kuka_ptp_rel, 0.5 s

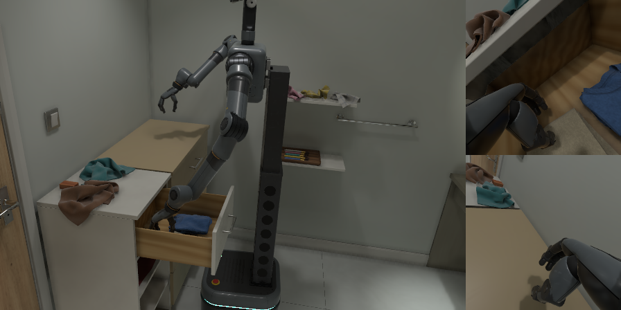R joints 51 92 -85 126 37 -30 58, 500 -269 1143, -5 -1 -100, 94 34 -5, 41, tips 17 18 124, 26 76 125, 6 76 125, -15 76 121. L joints -6 54 -51 67 25 -3 38, 337 468 807, -15 1 -99, -99 8 15, 42, tips 17 -17 124, 26 -76 125, 6 -76 124, -15 -76 121. Torso joints 941. Base. Camera -30 1776 1735, 6 -92 -38, -99 -9 5

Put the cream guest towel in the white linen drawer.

R: PTP_REL {A1 -0.04, A2 0.07, A3 0.01, A4 0.06, A5 -0.06, A6 0.04, A7 0.04}
R: GRIP(41.0)
L: PTP_REL {A1 -6.59, A2 5.85, A3 6.00, A4 11.33, A5 -2.33, A6 -3.74, A7 2.02}
L: GRIP(42.2)
